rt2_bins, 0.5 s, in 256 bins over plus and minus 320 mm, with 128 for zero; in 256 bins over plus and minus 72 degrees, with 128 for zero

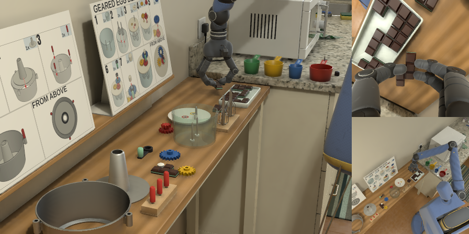R 698 18 44, 0 0 -100, 55 83 0, 15, tips 0 -20 159, 15 18 160, -15 18 160. Base. Camera -508 1445 638, 66 -66 -36, -71 -71 0

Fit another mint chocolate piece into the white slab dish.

0 113 124 128 128 128 205 254 128 128 128 128 128 128 128 128 128 128 128 128
